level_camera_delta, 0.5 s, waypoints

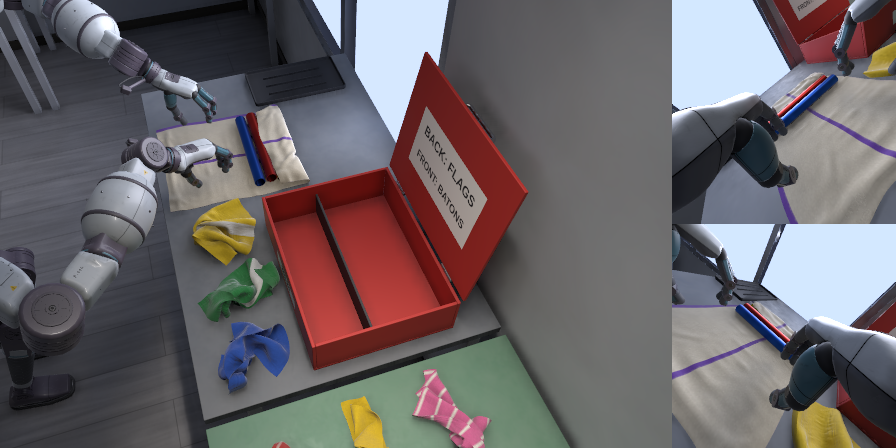R -352 1181 1126, 15 97 18, 76 -23 61, 61, tips 22 17 153, 30 99 155, 6 99 155. L -427 1187 1362, 22 98 -4, -98 22 3, 62, tips 21 -17 153, 30 -99 155, 6 -99 155. Base. Camera 1254, 0 78 63, 100 0 0

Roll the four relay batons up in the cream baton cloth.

R431516461487530514501t500500500i500499500m500500500 L421515496501470518501t500500500i500500500m500500500 B500500500
